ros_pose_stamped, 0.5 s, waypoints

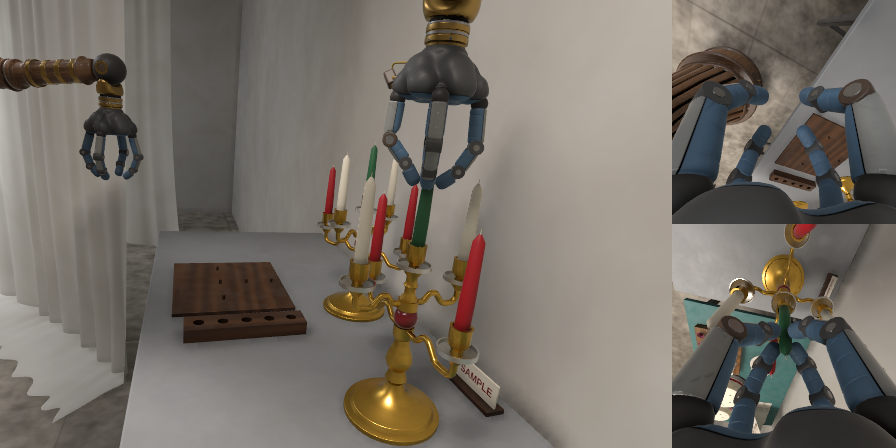R 624 -596 406, 1 -3 -100, 57 -82 2, 21, tips 0 -19 178, 20 1 178, 0 21 178, -20 0 178. L 471 359 259, 0 0 -100, 66 75 0, 59, tips 0 40 179, 39 0 179, 0 -39 179, -39 0 179. Camera 93 -936 468, 69 68 -24, 71 -69 11
right_pose: {position: {x: 0.6241, y: -0.5959, z: 0.4062}, orientation: {x: 0.954, y: 0.299, z: -0.001, w: 0.013}}
right_gripper: {position: 0.0214}
right_thumb: {thumb_x: 0.0000, thumb_y: -0.0195, thumb_z: 0.1781}
right_index: {index_x: 0.0200, index_y: 0.0006, index_z: 0.1782}
right_middle: {middle_x: -0.0002, middle_y: 0.0215, middle_z: 0.1780}
right_ring: {ring_x: -0.0201, ring_y: 0.0004, ring_z: 0.1781}
left_pose: {position: {x: 0.4711, y: 0.3586, z: 0.2589}, orientation: {x: 0.352, y: 0.936, z: -0.001, w: 0.002}}
left_gripper: {position: 0.0594}
left_thumb: {thumb_x: 0.0000, thumb_y: 0.0397, thumb_z: 0.1787}
left_index: {index_x: 0.0394, index_y: 0.0000, index_z: 0.1789}
left_middle: {middle_x: 0.0000, middle_y: -0.0393, middle_z: 0.1789}
left_ring: {ring_x: -0.0393, ring_y: 0.0000, ring_z: 0.1789}

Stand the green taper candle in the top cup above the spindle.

right_pose: {position: {x: 0.6021, y: -0.6397, z: 0.4612}, orientation: {x: 0.954, y: 0.299, z: -0.002, w: 0.012}}
right_gripper: {position: 0.0357}
right_thumb: {thumb_x: 0.0000, thumb_y: -0.0270, thumb_z: 0.1786}
right_index: {index_x: 0.0280, index_y: 0.0006, index_z: 0.1789}
right_middle: {middle_x: -0.0002, middle_y: 0.0275, middle_z: 0.1790}
right_ring: {ring_x: -0.0280, ring_y: 0.0004, ring_z: 0.1788}
left_pose: {position: {x: 0.4712, y: 0.3594, z: 0.2587}, orientation: {x: 0.352, y: 0.936, z: -0.002, w: 0.002}}
left_gripper: {position: 0.0593}
left_thumb: {thumb_x: 0.0000, thumb_y: 0.0405, thumb_z: 0.1786}
left_index: {index_x: 0.0393, index_y: 0.0000, index_z: 0.1789}
left_middle: {middle_x: 0.0000, middle_y: -0.0392, middle_z: 0.1789}
left_ring: {ring_x: -0.0393, ring_y: 0.0000, ring_z: 0.1790}
